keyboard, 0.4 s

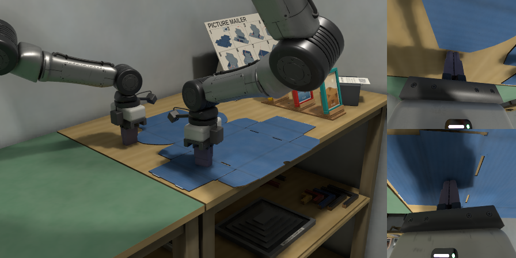R 16 472 978, 0 100 0, 53 0 85, 0. L -188 475 1127, -1 100 0, 69 1 -72, 0. Base. Camera 488, -1 37 93, 100 2 0

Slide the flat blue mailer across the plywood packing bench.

R> f4 z5 L> d4 w6 e2 z5
